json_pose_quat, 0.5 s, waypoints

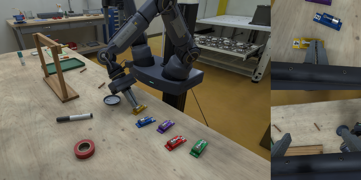R 377 -17 309, 0 0 -100, 0 100 0, 110. L 483 262 36, -11 66 -74, 99 16 0, 3. Camera 843 700 434, -55 -66 -50, -77 64 -1
{"right": {"position": [0.377, -0.017, 0.309], "rotation": [0.001, 0.000, -1.000, 0.000], "gripper": 0.110}, "left": {"position": [0.483, 0.262, 0.036], "rotation": [0.272, -0.606, -0.711, -0.232], "gripper": 0.003}}

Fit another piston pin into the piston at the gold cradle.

{"left": {"position": [0.483, 0.261, 0.033], "gripper": 0.004}}
